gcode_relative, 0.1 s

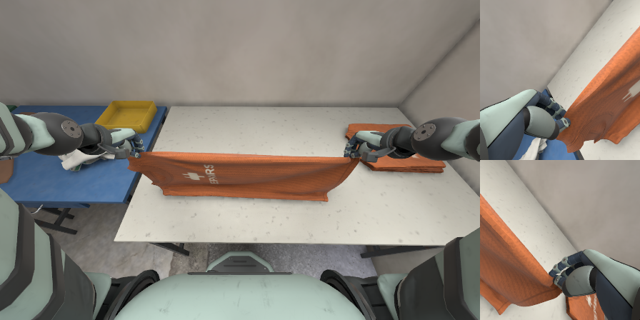R 404 -321 243, 0 0 -100, 100 -2 0, 0, tips 11 43 100, 22 45 105, 2 50 106, -10 43 103. L 411 294 244, 0 0 -100, -100 2 0, 1, tips 13 -36 102, 16 -51 105, 4 -49 105, -11 -46 103. Base. Head 0 54. Camera 126 -1 609, 59 0 -81, 0 -100 0

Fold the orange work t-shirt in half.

T1 G91 G1 X-7.7 Y0.4 Z1.7
T2 G91 G1 X-7.8 Y0.6 Z1.2 A0.0 B0.0 C0.0 S0.0
